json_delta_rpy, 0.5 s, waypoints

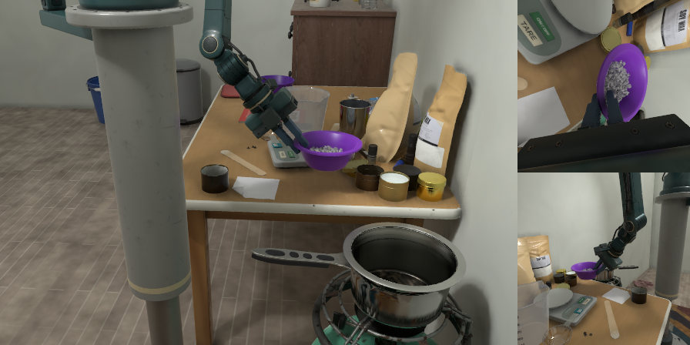R 372 8 602, 45 -49 -75, 50 -55 67, 13. Camera -326 -654 986, 60 68 -43, 75 -66 0

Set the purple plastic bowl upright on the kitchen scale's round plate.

{"arm": {"position": {"x": 21.0, "y": 16.6, "z": 0.7}, "rotation": {"roll": -0.1, "pitch": -0.1, "yaw": 0.0}, "grip": 0.08}}
